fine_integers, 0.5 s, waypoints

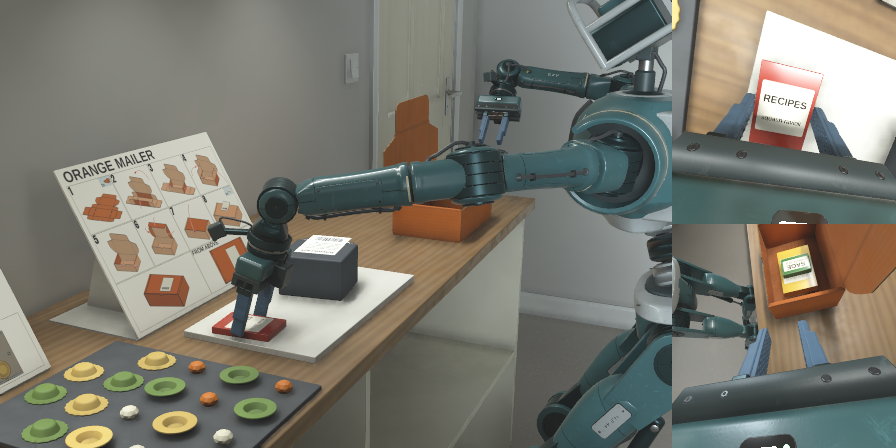R 418 -364 177, 0 71 -71, 100 0 -1, 35. L 537 628 31, 26 3 -96, 7 -100 -1, 70. Base. Camera -137 1731 548, 41 -87 -27, -90 -43 0
41831,-36367,17731,-17633,-17499,-7255,3518,53662,62822,3113,-30936,-1104,-4124,7011,0,0,0

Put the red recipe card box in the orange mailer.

41830,-36369,17732,-17633,-17498,-7255,3518,53682,62784,6562,-30928,-1100,-4125,5925,0,-4,0
